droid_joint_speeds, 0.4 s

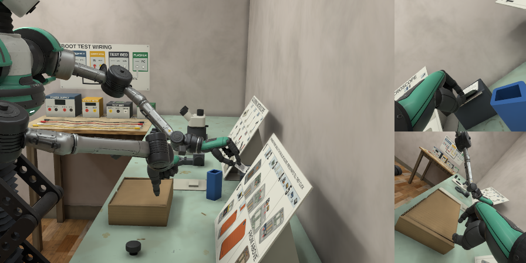R joints 62 51 -74 87 -52 55 101, 475 -104 893, -1 34 -94, 2 94 34, 17, tips 15 24 124, 15 69 125, 7 44 75, -10 40 66, -21 39 60. L joints 77 33 -113 66 -39 -39 139, 720 183 876, 71 -8 -70, -70 8 -71, 0, tips 15 -40 123, 17 -50 124, 7 -45 63, -10 -42 57, -22 -41 51. Torso joints 295. Base. Camera 578 -1172 1285, 0 98 -22, 100 0 2

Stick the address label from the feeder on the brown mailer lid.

[0.00, 0.00, 0.00, -0.01, 0.00, 0.00, 0.00, 0.82, 0.000, 0.000, 0.000, 0.000, 0.000, 0.000, 0.000, 0.000, 0.000, 0.000, 0.000, 0.000, 0.000, 0.000, 0.000, 0.11, 0.01, 0.05, 0.02, 0.15, 0.11, -0.15, 1.00, 0.000, 0.000, 0.000, 0.000, 0.000, 0.000, 0.000, 0.000, 0.000, 0.000, 0.000, 0.000, 0.000, 0.000, 0.000, 0.000, 0.000, 0.000, 0.000]
